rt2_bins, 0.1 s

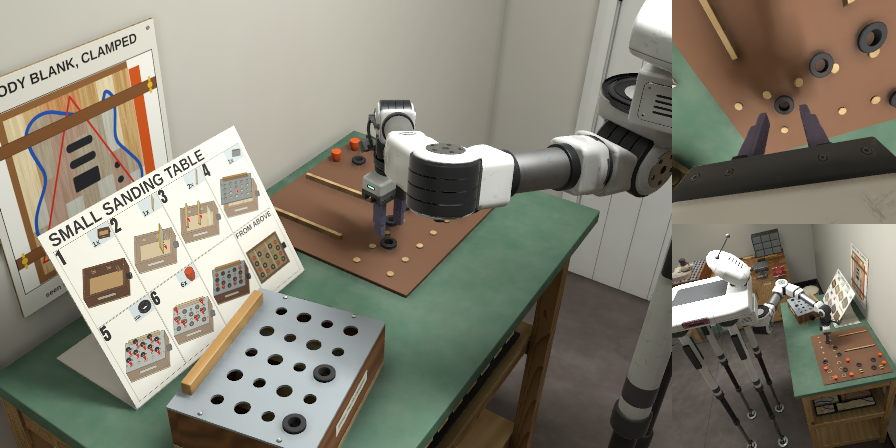R 637 53 913, 1 0 -100, -17 -99 0, 43. Base. Camera 19 1117 1758, 47 -68 -57, -82 -57 0

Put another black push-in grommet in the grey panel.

0 128 128 126 128 128 128 155 128 128 128
